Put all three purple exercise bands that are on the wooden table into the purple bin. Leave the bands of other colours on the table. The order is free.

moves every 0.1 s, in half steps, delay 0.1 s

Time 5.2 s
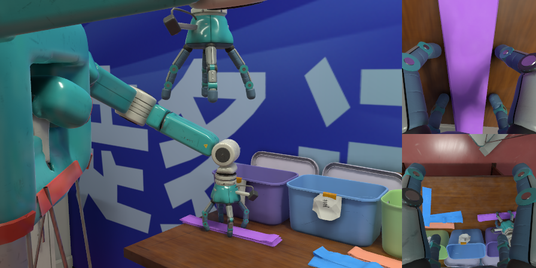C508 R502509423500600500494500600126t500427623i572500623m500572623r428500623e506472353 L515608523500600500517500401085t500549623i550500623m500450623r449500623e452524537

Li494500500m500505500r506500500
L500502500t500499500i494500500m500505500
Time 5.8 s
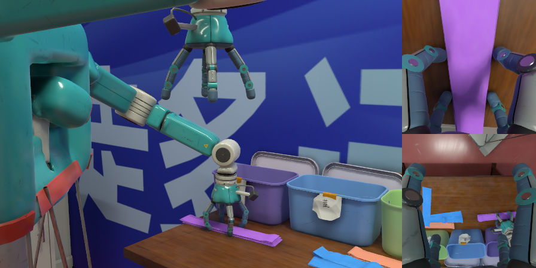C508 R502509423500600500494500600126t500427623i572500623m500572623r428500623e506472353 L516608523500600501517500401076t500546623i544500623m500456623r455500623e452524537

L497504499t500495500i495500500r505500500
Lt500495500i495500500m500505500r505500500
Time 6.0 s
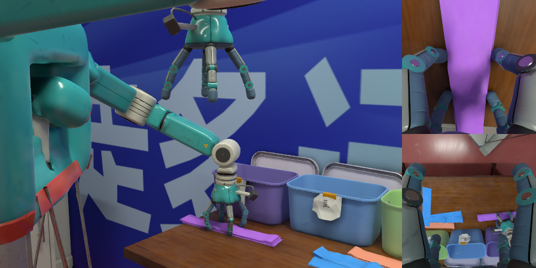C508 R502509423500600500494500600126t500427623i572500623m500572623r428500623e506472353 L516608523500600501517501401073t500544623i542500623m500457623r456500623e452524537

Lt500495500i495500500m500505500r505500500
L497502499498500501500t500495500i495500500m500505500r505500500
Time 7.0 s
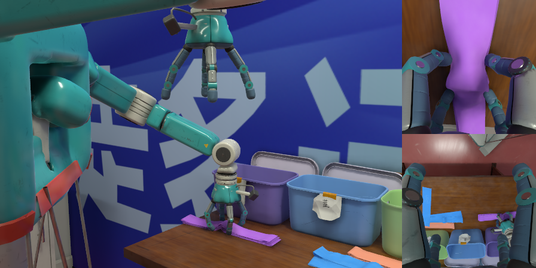C508 R502509423500600500494500600126t500427623i572500623m500572623r428500623e506472353 L516608523500600500517500401058t500533623i536500623m500461623r462500623e452524537

L497502499t500494500m500505500r505500500
Lt500494500m500505500r506500500
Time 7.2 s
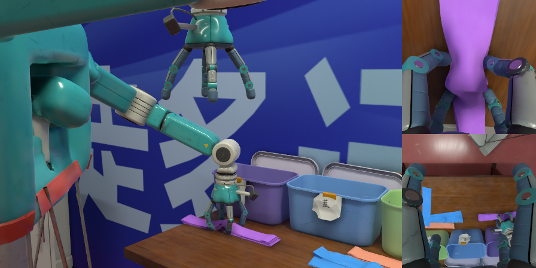C508 R502509423500600500494500600126t500427623i572500623m500572623r428500623e506472353 L515608523500600500517500401054t500530623i538500623m500462623r464500623e452523537

Lt500494500m500506500
L498504501t500493499r506500499
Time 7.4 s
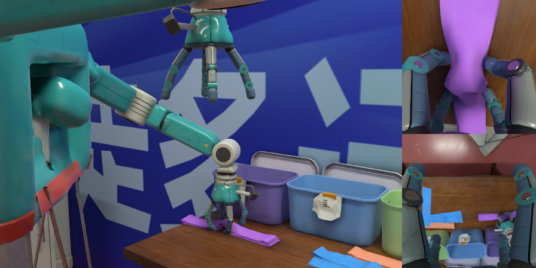C508 R502509423500600500494500600126t500427623i572500623m500572623r428500623e506472353 L516608523500600500517500401052t500528624i538500623m500463624r465500624e452524537

Lt500493499m500506499r506500499
Lt500493499m500506499r506500499
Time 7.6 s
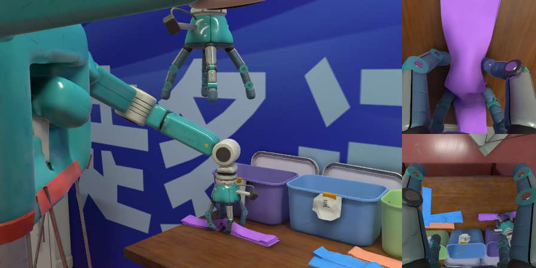C508 R502509423500600500494500600126t500427623i572500623m500572623r428500623e506472353 L516608523500600500517500401048t500525624i538500623m500464624r468500623e452524537

L497502499t500494500r505500500
Lt500494500r505500500
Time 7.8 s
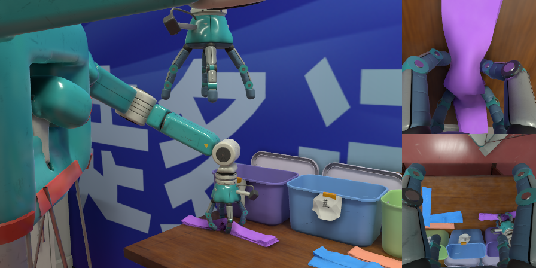C508 R502509423500600500494500600126t500427623i572500623m500572623r428500623e506472353 L516608523500600500517500401044t500523624i538500623m500465623r470500623e452524537

Lt500493499m500506500r505500500
L496504502t500492499r506500500
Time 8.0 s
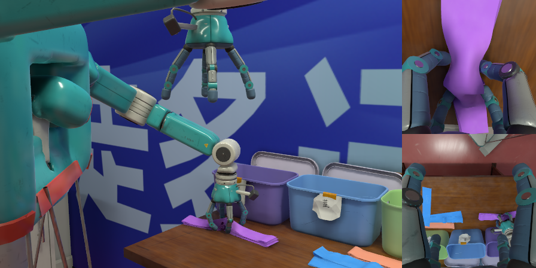C508 R502509423500600500494500600126t500427623i572500623m500572623r428500623e506472353 L516608523500600499517499401042t500521624i538500623m500466623r471500624e452523537

Lt500492499r506500500
Lt500493499m500506499r506500499
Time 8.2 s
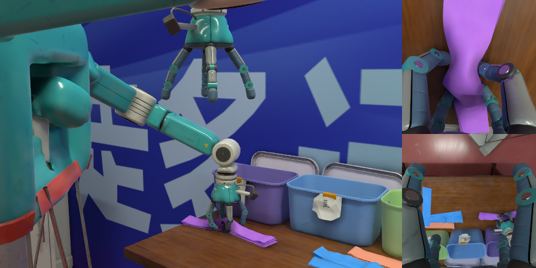C508 R502509423500600500494500600126t500427623i572500623m500572623r428500623e506472353 L516608523500600500517500401038t500518624i538500623m500466624r472500624e452523537

Lt500493499m500507499r502500499
Lt500493499
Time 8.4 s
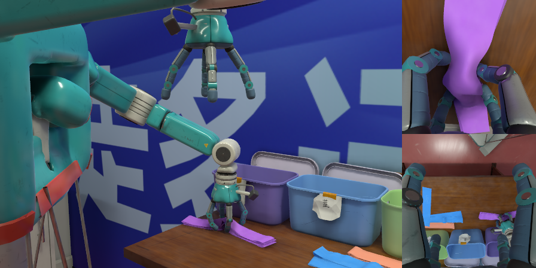C508 R502509423500600500494500600126t500427623i572500623m500572623r428500623e506472353 L516608523500600500517500401035t500516624i538500623m500467624r473500624e452523537

L497502499t500495497i495500499m500507498r507500498
Lt500483490i476500493m500524491r524500490
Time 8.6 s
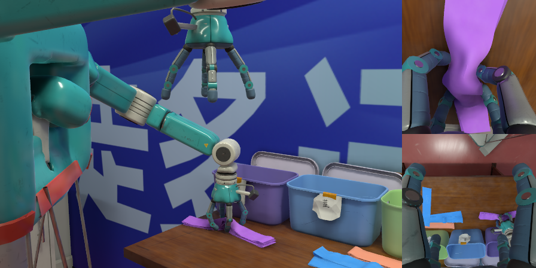C508 R502509423500600500494500600126t500427623i572500623m500572623r428500623e506472353 L516608523500600500517500401032t500514624i538500623m500468624r474500623e452523537

Lt500474481i461500482m500538479r537500477
L497502499t500474479i459500477m500541473r538500472
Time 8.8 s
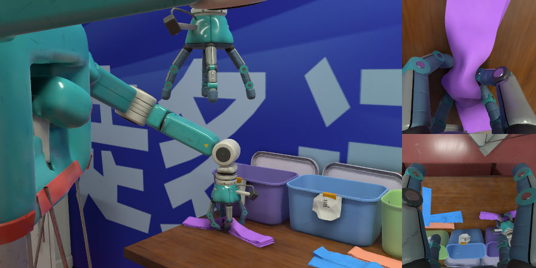C508 R502509423500600500494500600126t500427623i572500623m500572623r428500623e506472353 L515608523500600500517500401012t500503618i524500619m500478620r485500619e452523537

Lt500481485i469500482m500534477r531500477
L497502499t500483487i474500486m500532479r529500479
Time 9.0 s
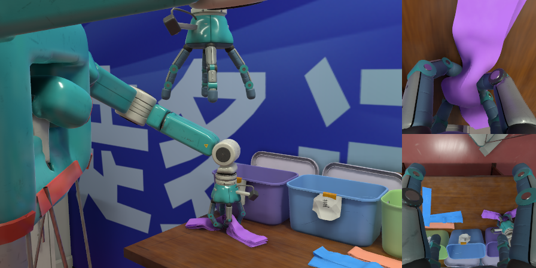C508 R502509423500600500494500600126t500427623i572500623m500572623r428500623e506472353 L515608523500600500517500401007t500501616i519500617m500480619r486500618e452524537

hold
L498504501t500483487r530500479
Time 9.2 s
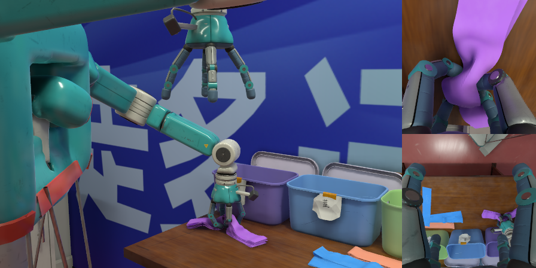C508 R502509423500600500494500600126t500427623i572500623m500572623r428500623e506472353 L515608523500600500517500401007t500501617i519500618m500480619r486500618e452524537

Li474500485
Lt500482486m500532479r530500478
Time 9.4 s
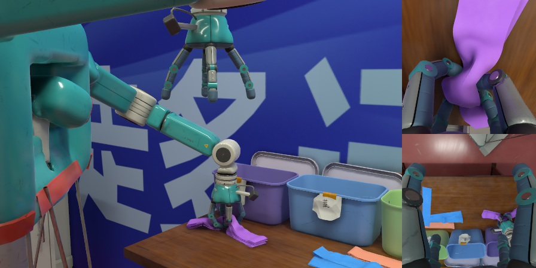C508 R502509423500600500494500600126t500427623i572500623m500572623r428500623e506472353 L516608523500600500517500401007t500501617i519500618m500480619r486500619e452524537

Lm500532478
Li474500484r531500477
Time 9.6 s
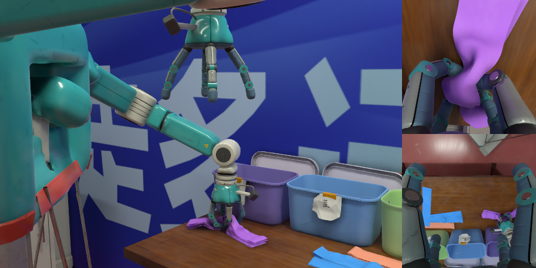C508 R502509423500600500494500600126t500427623i572500623m500572623r428500623e506472353 L516608523500600500517500401007t500501618i519500618m500480620r486500619e452524537

hold
hold
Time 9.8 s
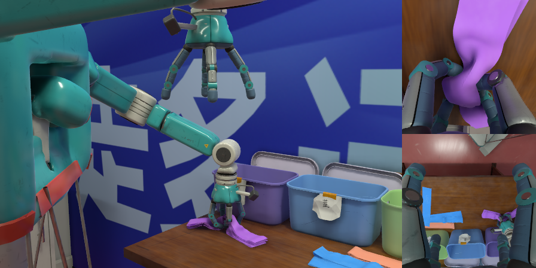C508 R502509423500600500494500600126t500427623i572500623m500572623r428500623e506472353 L516608523500600500517500401007t500501618i519500618m500480620r486500619e452524537

L497496499t500481485m500533478
L497486499
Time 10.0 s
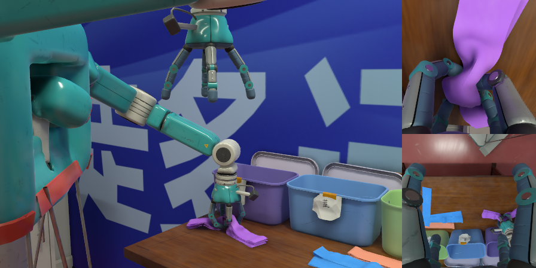C508 R502509423500600500494500600126t500427623i572500623m500572623r428500623e506472353 L515608523500600500517500401007t500501618i519500618m500480620r486500619e452523537

L497468499i473500484m500533477
L500450500
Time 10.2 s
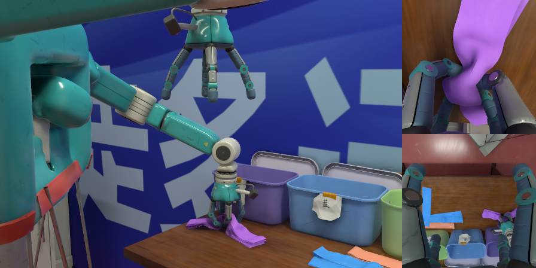C508 R503509423500600500494500600126t500427623i572500623m500572623r428500623e506472353 L515605523499600500517500401006t500501618i519500618m500481620r487500619e452522538

L500428500501502497500t500481484m500533476r532500475
L500412500503502496500i473500483
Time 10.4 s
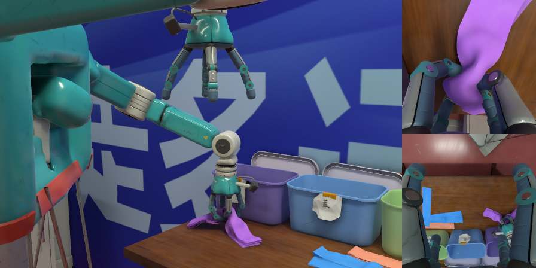C508 R502509423500600500494500600126t500427623i572500623m500572623r428500623e506472353 L515598523500600500516500401006t500501618i518500618m500481620r487500619e451518540

L500400500504500494500
L499394498
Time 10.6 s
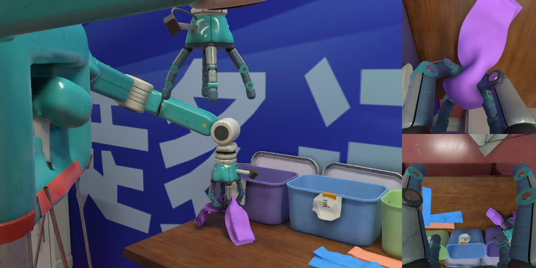C508 R503509423500600500494500600126t500427623i572500623m500572623r428500623e506472353 L515588523503600502516501401006t500501618i518500618m500481620r487500619e449512543

L497392499503502496500
L500390500503502496500
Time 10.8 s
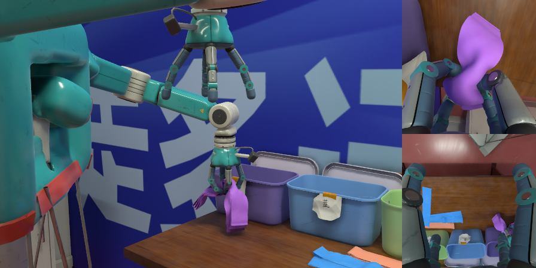C508 R502509423500600500494500600126t500427623i572500623m500572623r428500623e506472353 L515577523504600503516502401006t500501618i518500618m500481620r487500619e447506545

L502390504503500496500
L504392507503500496500
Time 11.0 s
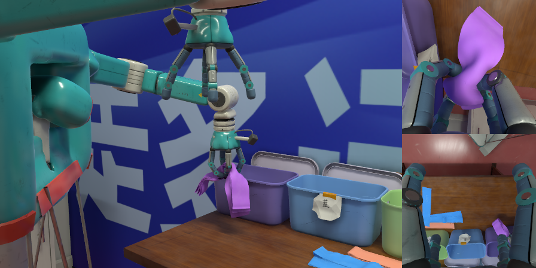C508 R502509423500600500494500600126t500427623i572500623m500572623r428500623e506472353 L516565523505600504516503401006t500501618i518500618m500481620r487500619e446500546

L513398520503502496500
L523404536503502496500
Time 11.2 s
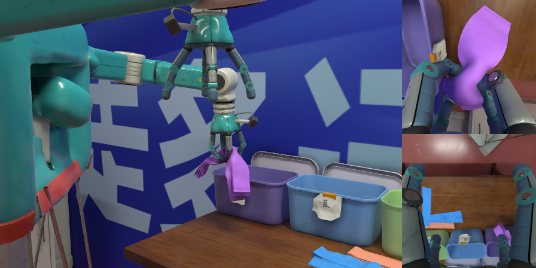C508 R502509423500600500494500600126t500427623i572500623m500572623r428500623e506472353 L517554525507600505515504401006t500501618i518500618m500481620r487500619e446495547

L534422552503500496500
L545440567503500496500
